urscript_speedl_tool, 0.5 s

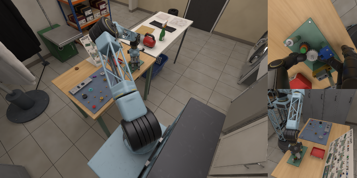R 2 838 963, -1 100 1, 18 1 -98, 31, tips 0 -29 158, 30 101 174, 0 26 160, -30 100 174. Base. Camera 863, 0 81 59, 100 0 0

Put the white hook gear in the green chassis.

speedl(in_tool([0.000, 0.000, 0.000, 0.00, 0.00, 0.00]), a=5)
rq_move(194)
set_thumb([0.000, -0.012, 0.002])
set_index([0.000, 0.000, 0.000])
set_middle([0.000, 0.016, 0.005])
set_ring([0.000, 0.000, 0.000])
set_base([0.000, 0.000, 0.000])
